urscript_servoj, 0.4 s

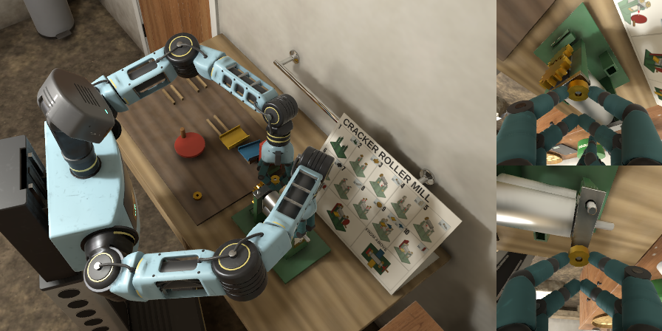R joints 109 25 -108 76 -66 104 -76, 485 -164 1016, -28 -18 -94, 55 -84 -1, 20, tips 18 -18 131, 19 18 131, -19 8 127, -19 -5 127. L joints 106 18 -102 77 -58 75 37, 496 -21 1016, -11 -32 -94, 95 -31 0, 19, tips 19 17 131, 19 -19 131, -19 -7 127, -19 6 127. Torso joints 676. Base. Camera 244 -687 2119, 15 55 -82, 96 -26 -1
servoj([1.9066, 0.4370, -1.8869, 1.3198, -1.1483, 1.8198, -1.3258]) # right
rq_move(209) # right
set_thumb([0.018, -0.018, 0.131]) # right
set_index([0.019, 0.018, 0.131]) # right
set_middle([-0.019, 0.008, 0.127]) # right
set_ring([-0.019, -0.005, 0.127]) # right
servoj([1.8473, 0.3095, -1.7718, 1.3490, -1.0135, 1.3044, 0.6504]) # left
rq_move(211) # left
set_thumb([0.019, 0.017, 0.131]) # left
set_index([0.019, -0.019, 0.131]) # left
set_middle([-0.019, -0.007, 0.127]) # left
set_ring([-0.019, 0.006, 0.127]) # left
set_torso([0.676])
set_base([0.000, 0.000, 0.0000])

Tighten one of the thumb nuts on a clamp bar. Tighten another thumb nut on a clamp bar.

servoj([1.9148, 0.5739, -1.8998, 1.3555, -0.9450, 1.6344, -0.4069]) # right
rq_move(243) # right
set_thumb([0.018, -0.006, 0.126]) # right
set_index([0.019, 0.003, 0.125]) # right
set_middle([-0.019, 0.003, 0.125]) # right
set_ring([-0.019, -0.001, 0.125]) # right
servoj([1.7554, 0.0750, -1.6871, 0.9676, -1.0383, 1.7197, -0.3667]) # left
rq_move(245) # left
set_thumb([0.019, 0.006, 0.127]) # left
set_index([0.019, -0.001, 0.125]) # left
set_middle([-0.019, -0.003, 0.125]) # left
set_ring([-0.019, 0.002, 0.125]) # left
